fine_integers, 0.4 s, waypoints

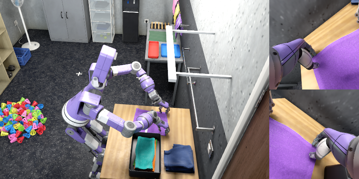R 622 -44 811, 2 0 -100, 100 -1 2, 30, tips 15 25 124, 21 69 126, 4 69 126, -12 70 122. L 626 172 811, 2 0 -100, -100 1 -2, 30, tips 15 -25 125, 21 -69 126, 4 -69 126, -12 -70 122. Base. Camera 473 -1353 2391, -6 75 -66, 100 10 2
62151,-4415,81131,22262,22033,219,2958,1530,2460,12399,2108,6908,12559,379,6929,12561,-1233,6998,12153,62623,17153,81059,-21957,22227,-224,2971,1503,-2467,12465,2081,-6949,12571,407,-6928,12579,-1219,-7031,12183,0,0,0

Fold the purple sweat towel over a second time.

62291,-4447,79686,22264,22019,217,2955,1544,2434,12402,2103,6979,12504,382,6948,12601,-1238,7025,12158,62863,17128,79631,-21955,22223,-236,2968,1521,-2468,12471,2079,-6967,12575,408,-6958,12601,-1221,-7024,12186,-17,-23,0
